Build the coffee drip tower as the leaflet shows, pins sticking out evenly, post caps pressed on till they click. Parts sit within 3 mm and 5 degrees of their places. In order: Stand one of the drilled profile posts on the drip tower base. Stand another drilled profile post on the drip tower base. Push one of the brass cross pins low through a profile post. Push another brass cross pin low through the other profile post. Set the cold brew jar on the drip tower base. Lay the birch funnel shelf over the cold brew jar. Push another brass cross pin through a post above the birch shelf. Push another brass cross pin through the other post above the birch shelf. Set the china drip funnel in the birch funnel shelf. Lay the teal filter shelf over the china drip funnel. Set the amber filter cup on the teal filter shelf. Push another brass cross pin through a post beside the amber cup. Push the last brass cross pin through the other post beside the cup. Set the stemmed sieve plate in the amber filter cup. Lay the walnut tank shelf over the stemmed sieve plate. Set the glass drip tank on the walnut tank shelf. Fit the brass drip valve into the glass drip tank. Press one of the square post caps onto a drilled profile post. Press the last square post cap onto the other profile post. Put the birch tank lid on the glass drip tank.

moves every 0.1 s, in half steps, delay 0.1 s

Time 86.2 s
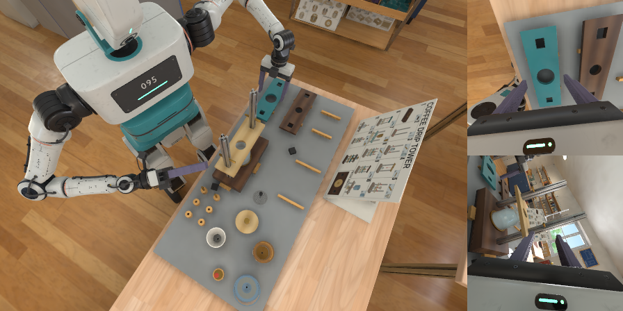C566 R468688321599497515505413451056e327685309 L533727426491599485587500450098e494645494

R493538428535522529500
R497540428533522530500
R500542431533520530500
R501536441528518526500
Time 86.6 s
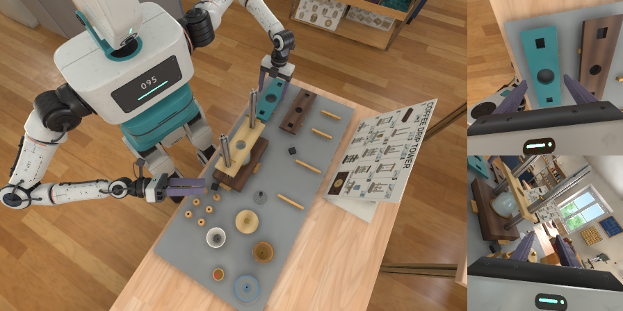C566 R467697306599517502513431429056e327674298 L533727426491599485587500450098e494645494

R501528453523514521500
R499520468516510516500
R499512480510506511500
R501506490505502505500
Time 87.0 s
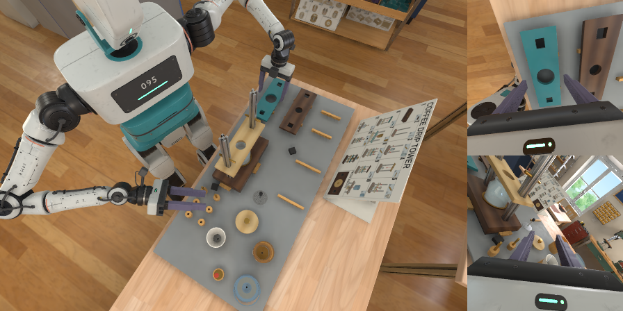C566 R467702298596529497514443419056e329668291 L533727426491599485587500450098e494645494

R501504494502502502500
hold
hold
hold
R502506488507502507533
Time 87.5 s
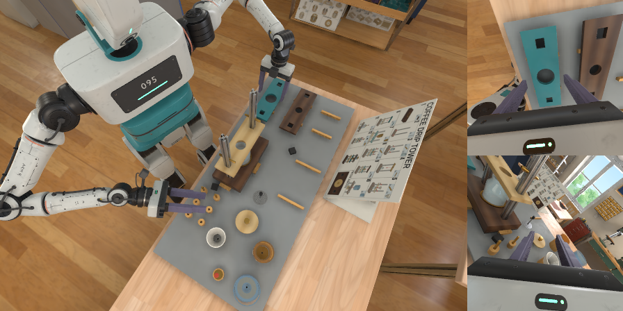C566 R467702297595530496514444418056e330668291 L533727426491599485587500450098e494645494

R503512477512506512500
R502516471514510512500
R502516471514510512500
R502514473514508514500
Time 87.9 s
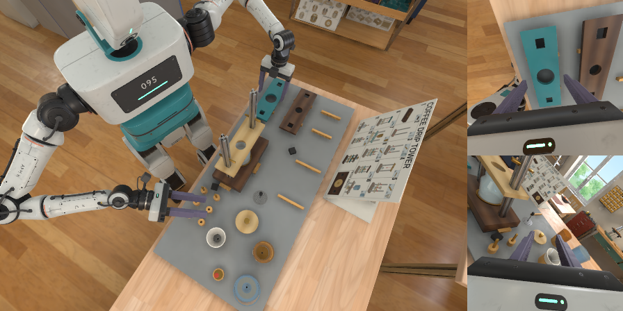C566 R468705292592538494514453413062e333664286 L533727426491599485587500450098e494645494

R502514471514508514500
R504514473516508514500
R504514473516508514500
R504514473514508514500
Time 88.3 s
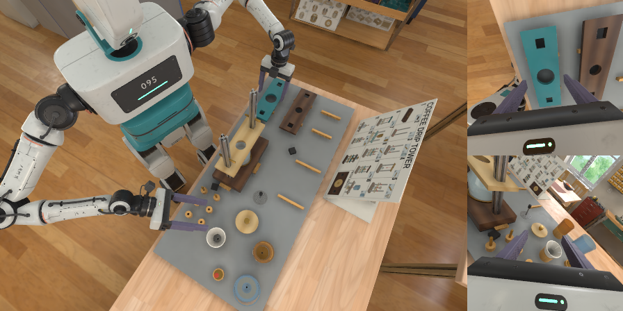C566 R469708286588548494512465407089e337660282 L533727426491599485587500450098e494645494

R504512473514508514500
R506510475514508512500
R506512475514510512500
R506512475516510514500
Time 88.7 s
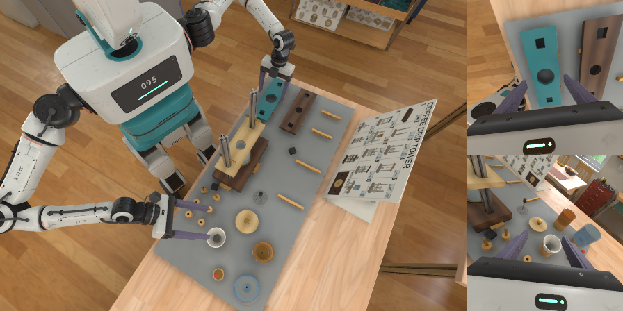C566 R470711280582557494509477403089e341658279 L533727426491599485587500450098e494645494

R506510475516508514500
R506506475514508512500
R506508475514508512500
R507508477516508514500
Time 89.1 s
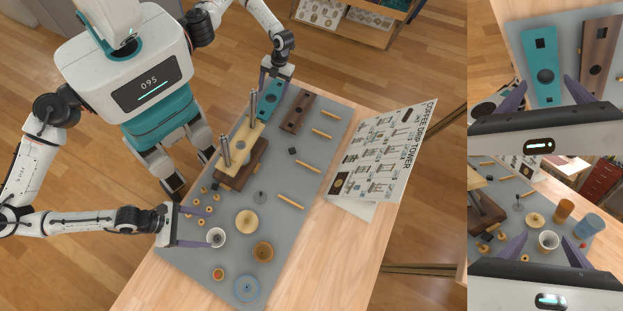C566 R471713275576565496504489401089e346656276 L533727426491599485587500450098e494645494

R509510478516508514500
R514522484509506509500
R519538491505502505500
R522544497
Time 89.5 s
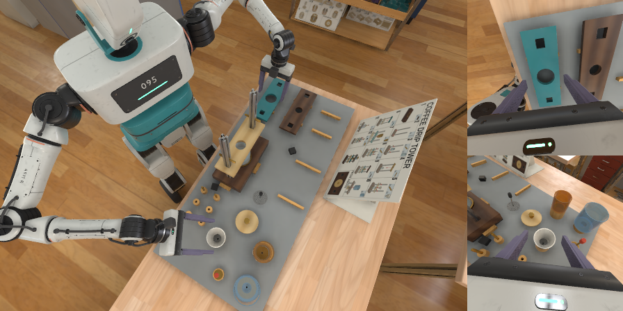C566 R474717271570571500500499400089e353658274 L533727426491599485587500450098e494645494

R520542499500502500500
R514532500
R508520499
R504510499
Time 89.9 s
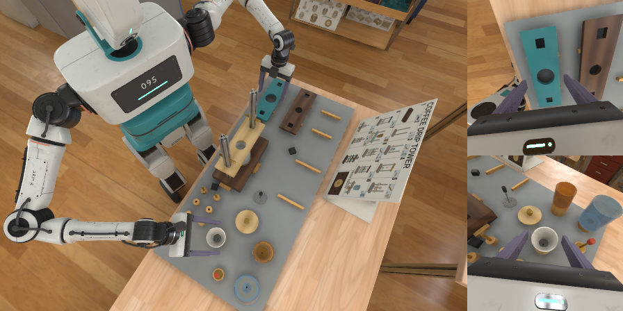C566 R478725270570571499499500400089e357661275 L533727426491599485587500450098e494645494

hold
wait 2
R500500500500500500460
R500500500500500500460
R500500500500500500460
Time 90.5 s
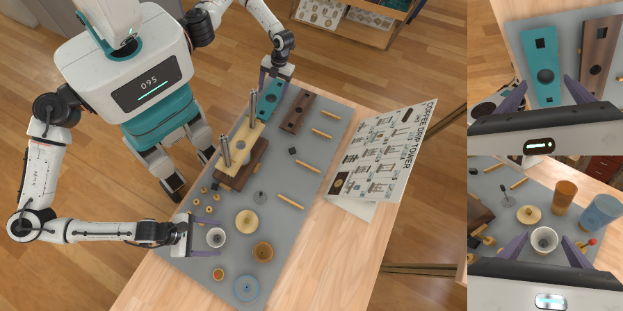C566 R478725270570571499499500400089e357662275 L533727426491599485587500450098e494645494

R500500500500500500460
R500500500500500500460
R500500500500500500490
R500490500500500500490
R500472500500500500490
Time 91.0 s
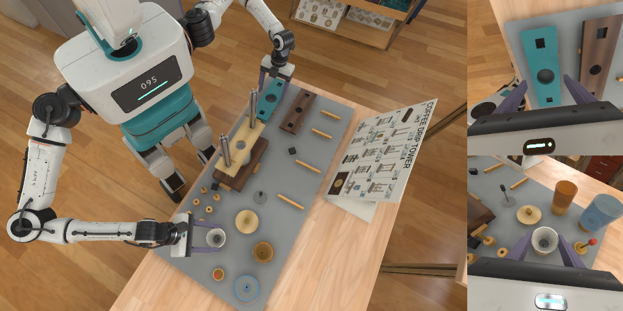C566 R478725270570571500499500400067e357661275 L533727426491599485587500450098e494645494

R500456500
R500452500
R497444507
R492434517502498502500
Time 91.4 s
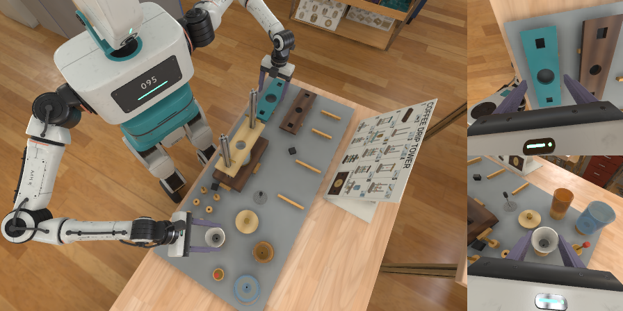C566 R478716271570571499499500400067e356658274 L533727426491599485587500450098e494645494

R488422528505496503500
R484414541507494505500
R480416554507494505500e493460493
R479422566507494507500
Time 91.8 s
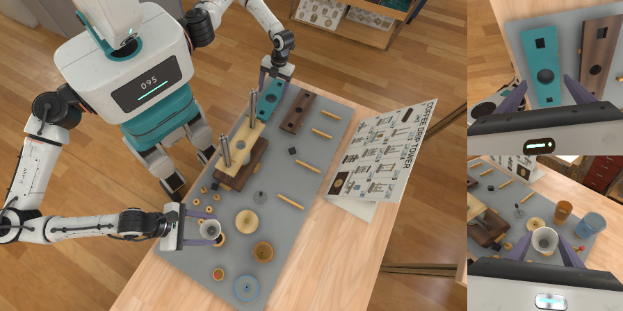C566 R475698278568573504502503400067e353650272 L533727426491599485587500450098e494645494

R481432576507494507500
R482440585509494507500
R485444591509492507500
R489448593509492507500
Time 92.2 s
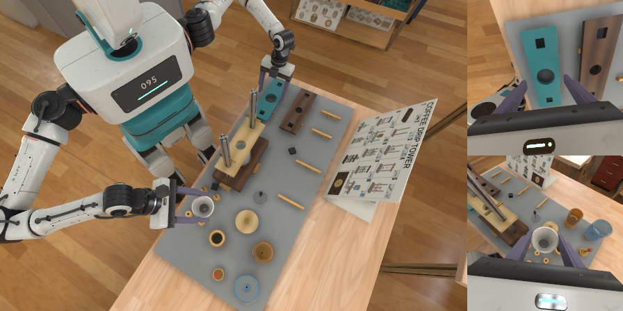C566 R470684295564576510506509401067e356645271 L533727426491599485587500450098e494645494

R494456596507494507500
R498460599507494505500e555476490
R505464600507496503500e570472494
R509468600505496503500
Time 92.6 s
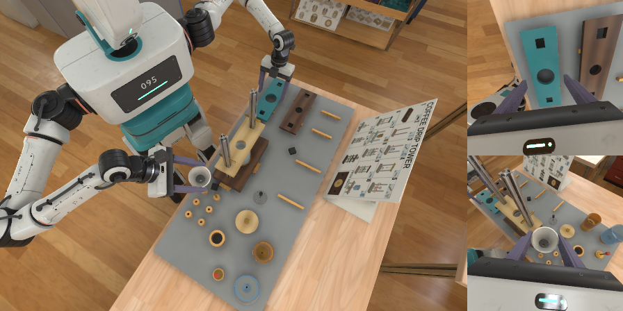C566 R469674316560578517509514401067e368639268 L533727426491599485587500450098e494645494

R517472599505496503500
R523478600
R531486599
R540492595499500496500
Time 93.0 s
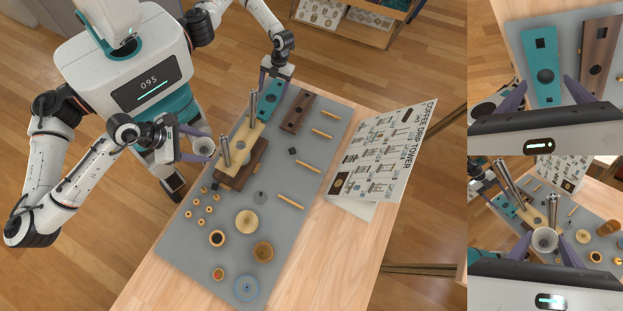C566 R474669338558579519511516402067e391634270 L533727426491599485587500450098e494644494

R553504583495502495500
R567518569493506491500e606486549
R575534544490508487500e584496546
R576548509487510484500e558518538
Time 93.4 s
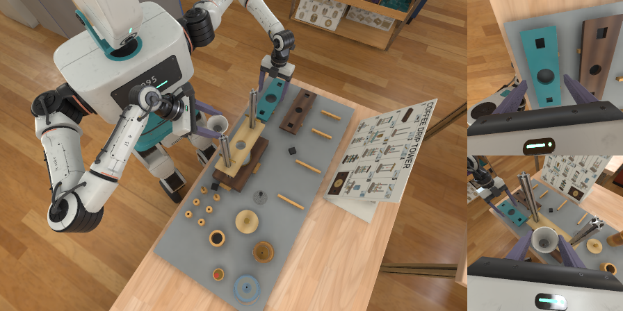C566 R487671355562577514508511401067e414631280 L533727426491599485587500450098e494645494

R566552484488510486500e533528521
R546546471490508489500
R528536472493506493500
R515526478495504495500
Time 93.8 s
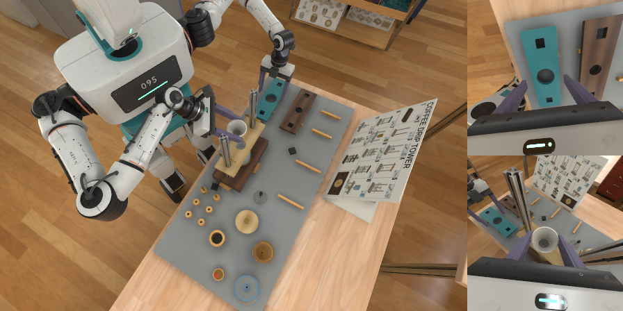C566 R499682352569572503502502400067e419636283 L533727426491599485587500450098e494645494

R506516489
R503510493
R501506496498500500500
hold
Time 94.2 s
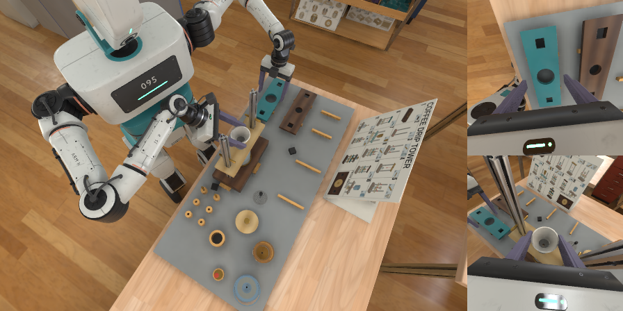C566 R501685350571571501501501400067e418638283 L533727426491599485587500450098e494645494

hold
hold
R498504500500502500500 L502518498
R498510500 L504534497
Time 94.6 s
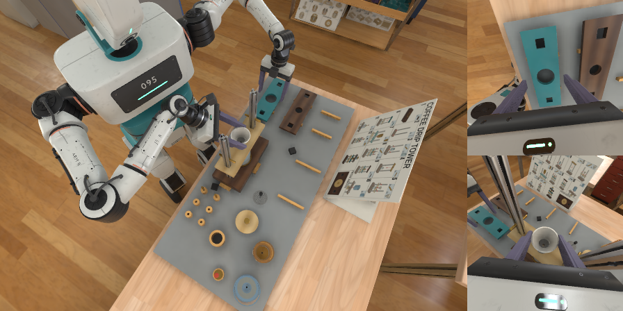C566 R501685350571571500500500400067e419638283 L533729426491598485587500450098e495645494

R498518500498500502500 L504536499e510504497
R498524498 L502530500
R498528500 L500520500
R500530500 L500514500
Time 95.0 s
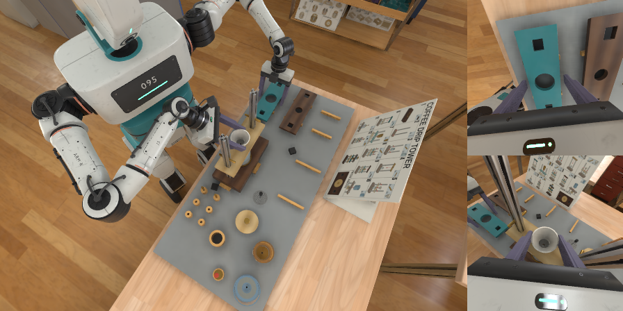C566 R500690350570572500500499400067e419641283 L533735426491599485587500450098e497645493

R500530500
R498528500
R500520498
R500512498
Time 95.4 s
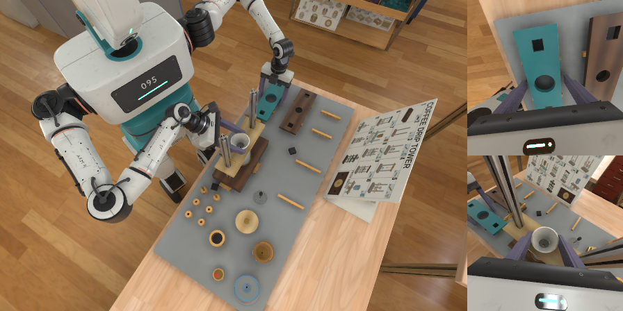C566 R501696350570571500500499400067e418645283 L533736426491599485587500450098e498645493

R500506500
hold
hold
hold
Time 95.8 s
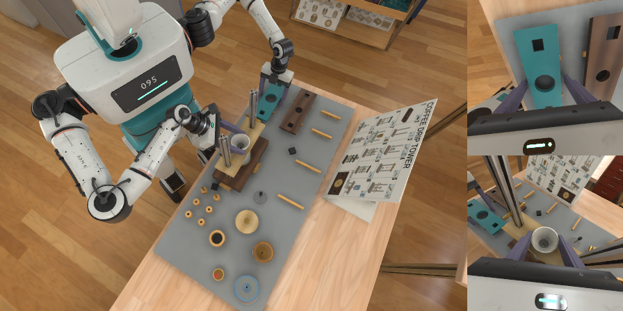C566 R501697350570571500500500400067e418646283 L533736426491599485587500450098e498645493

R500504500500500500515 L500500500500498500460
L500500500500498500460
L500500500500500500460
hold
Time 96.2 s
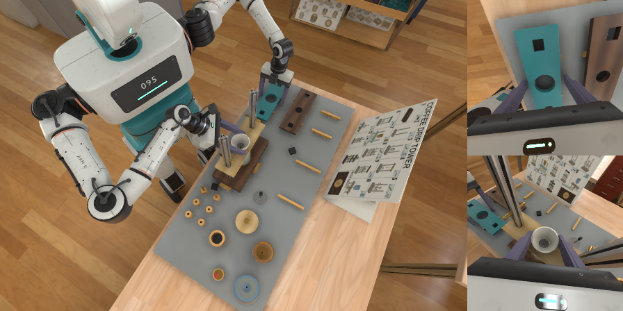C566 R500697350570571500500500400081e418646283 L533736426491599485587500451097e497645493

L500500500500500500460
L500500500500500500460
L500500500500500500490
L500500500500500500490
R492490499e500484498 L498488498498500500490
R478476499e495478495 L493466497498502502500
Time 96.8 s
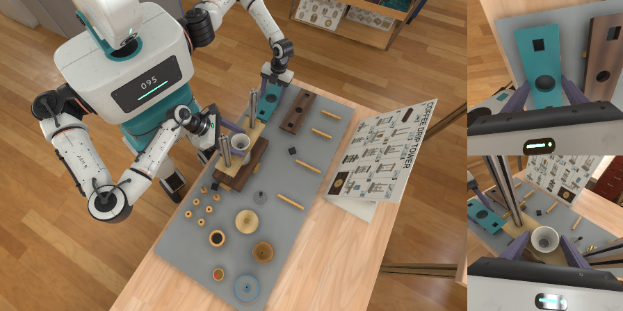C566 R500697350570571500500500400082e418645283 L533736426491598485587500450079e497645493

R466462505500500502500 L484442490499502504500
R464454515503500506500 L475420479499502508500e494498503
R459446524504498512500 L466410473498504512500e500504500
R448436532507496519500 L459408468496506515500e509506495
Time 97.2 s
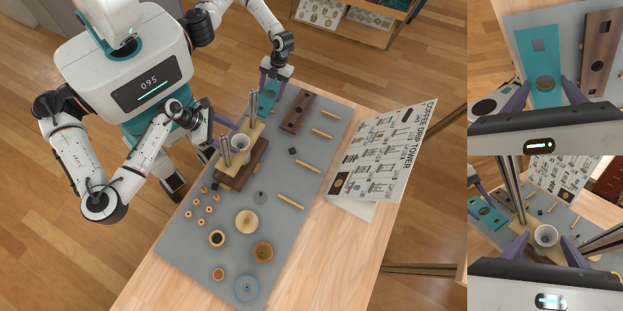C566 R493688352568573501500501400082e418638282 L529722422487598484586503449079e495645494

R438434519509494523500 L456408464498504514500e519502493
R434440490509494523500 L454410462498504514500e529500488
R441458454509494519500 L453412458498504512500
R455480426508496511500 L455410456498504510500
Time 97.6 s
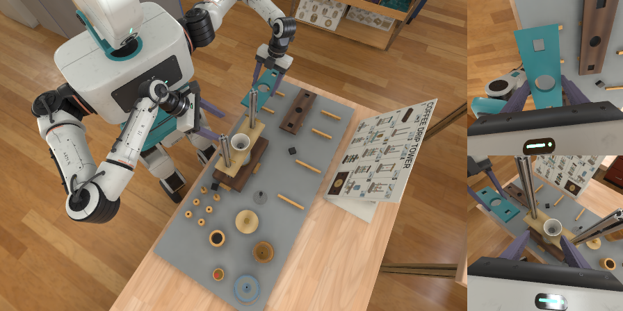C566 R480674353556582508504508400082e410630277 L519702415477596482584511446079e500645492

R472500405505498505500 L455412458498504510500
R485514399502498502500 L457412456498504510500
R497522399502500498500 L457414456498502510500e559484461
R507528398499502494500 L459414454499502508500e564480456
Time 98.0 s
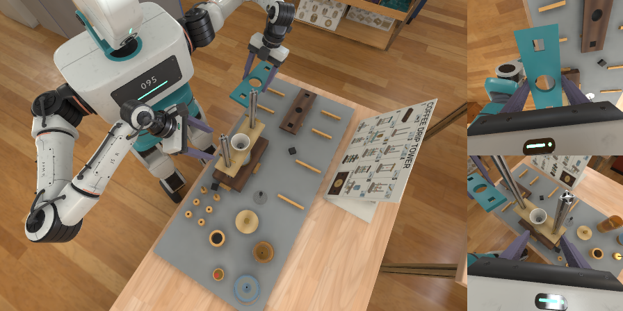C566 R474675333553584513506511401082e387637269 L510682405470594482581515444079e511642485

R515532399499502492500 L461414453499502506500e565472450
R522534402499502492500 L460414451499502506500
R526536403497502490500 L462414449
R531538407496502488500 L464416449499500504500
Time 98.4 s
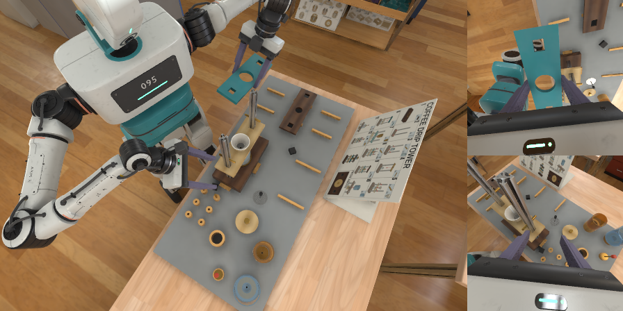C566 R478682311558581512505511401082e372644269 L501663395466592482580518443079e526633472

R535540408496502486500 L466416446
R539540409496504486500 L469418442
R544542413496504486500e497522505 L471420438500500498500
R548542416496504484500e503520504 L474422435499500496500
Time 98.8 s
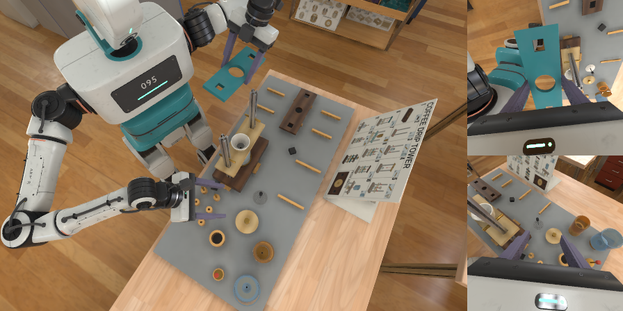C566 R486691290565575509505508400082e368650270 L493645383466592482580519443079e536620453

R555542419496504484500 L480428430499498494500e511426413
R559542423496504484500 L487436423501496490500e501424411
R562542428495504482500 L500456417502494484500e495432410
R565542432495504482500 L517488413503494479500e491450414
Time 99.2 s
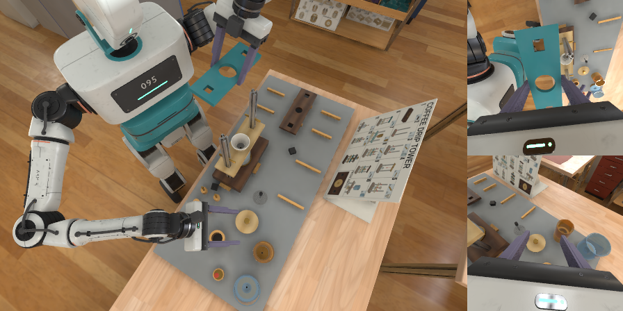C566 R498701272574568505503504400082e374656271 L489629367473595483582514445079e536604433

R563536444496504484500 L529524421503492479500e494474434
R555530460496504486500 L536558440503494481500e502500459
R543522474497504490500 L533572463502496486500e507514481
R528512484497504492500 L521568481501496490500
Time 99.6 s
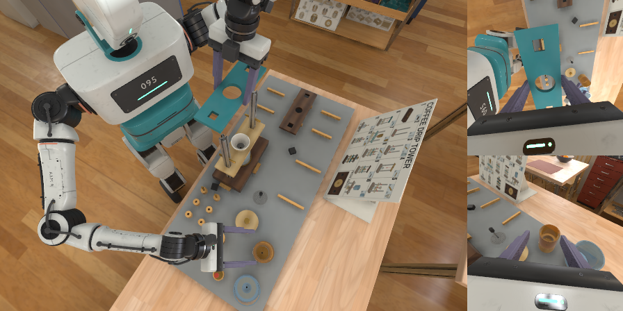C566 R509709260580560502501501400082e382662274 L495637351487598486586504449079e536601422

R517504493 L513552492499498494500
R510502497 L508534497
R506500499500500498500 L504520499
L502512502
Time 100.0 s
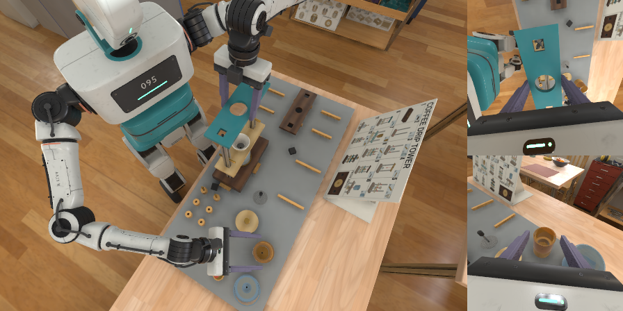C566 R513710259582558500500500400082e384663275 L498647349491598485587500450079e538605422

hold
L500500500
R502500500 L500500500
hold
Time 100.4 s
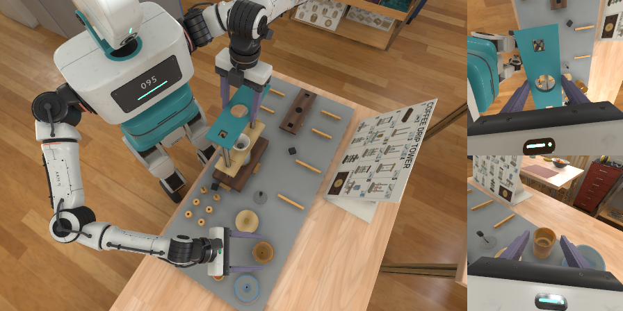C566 R513710259582557500500500400082e385663275 L498648350491598485587500450079e538605422

hold
hold
R500500500500500500508 L498506498500500498500
L498514498
L500520498
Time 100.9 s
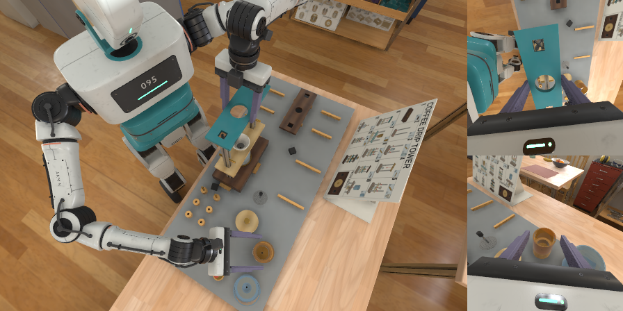C566 R513710259582557500500500400082e385663275 L497650349492599485587499450079e538605422

L500522500
L500522502
L500518500
L500510500
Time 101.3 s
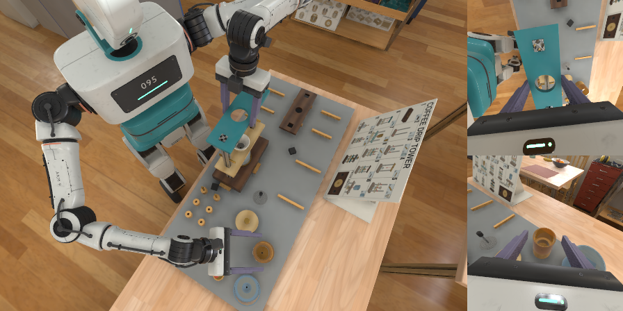C566 R513710259582557500500500400090e385663275 L497654349492599485587499450079e539607422

hold
hold
R510522501 L500526500
R522542501 L500554500
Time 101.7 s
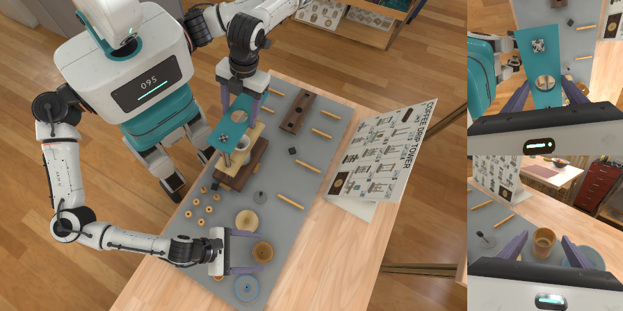C566 R514712258582557500500500400090e386664275 L497657349492599485587499450079e539609422

R529548502500500502500 L502572500e507524509
R524542500 L500578500
R516530502 L498578502498498500500
R510520501 L500574500
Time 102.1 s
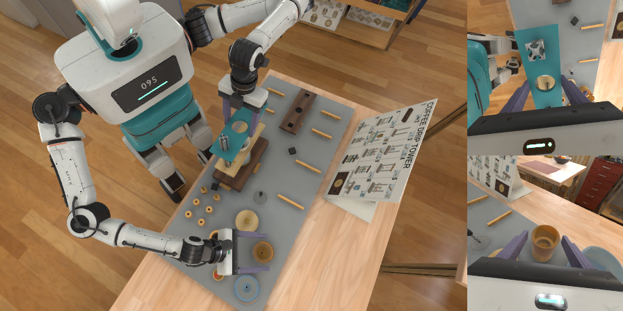C566 R519721259582558501501500400090e393669279 L498674349492599485587499451079e541615424

R506510499 L500560500
L500542500
L500524500
L500512500
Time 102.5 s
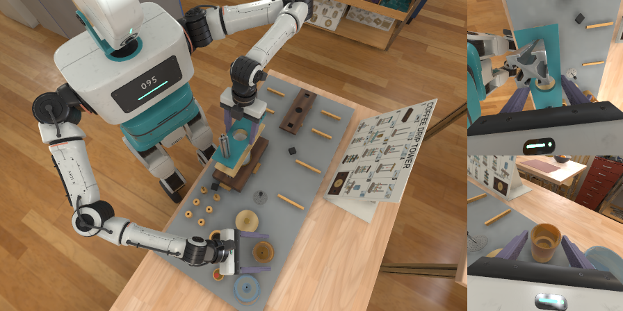C566 R520722259582558500500500400090e394669279 L498684349492598484587499451079e542620424

L500506500
hold
hold
hold
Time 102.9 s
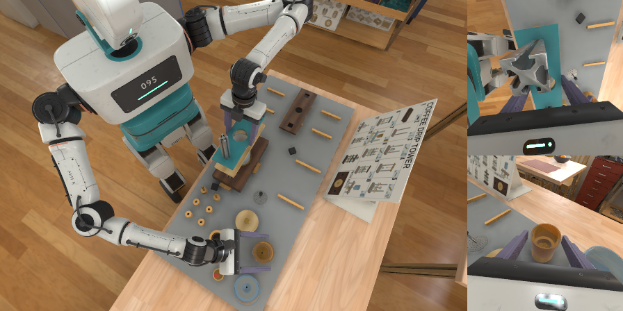C566 R520722259582558500500500400090e394669279 L498685349492598485587499451079e542620424

R500500500500500500460 L500500500500500500519
R500500500500500500460
R500500500500500500460
hold
R500500500500500500460
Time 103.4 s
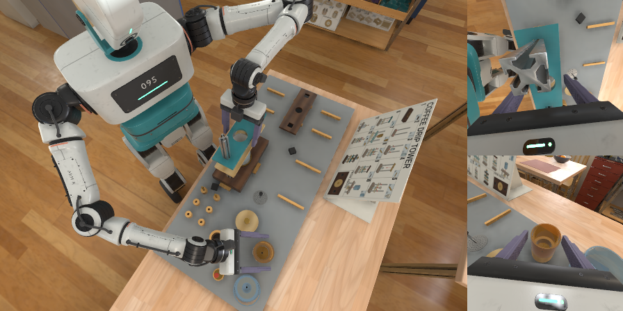C566 R520722259582558500500500400073e394669279 L498685349492598485587499451098e542620424

R500500500500500500460
R500496500500500500490 L500496500
R500480500500500500490 L500478502
R500462500500500500490 L501456504
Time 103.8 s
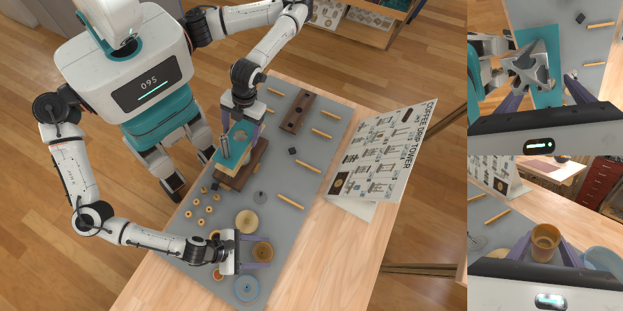C566 R520722259581558500500500400067e393669279 L498684349492598485587500451098e542619424

R500452500 L509438521496500503500
R497452505 L519434544493500505500e490492572
R493446521 L536452565491502505500e485512605
R485442537502498500500 L550476578491502505500e477536621
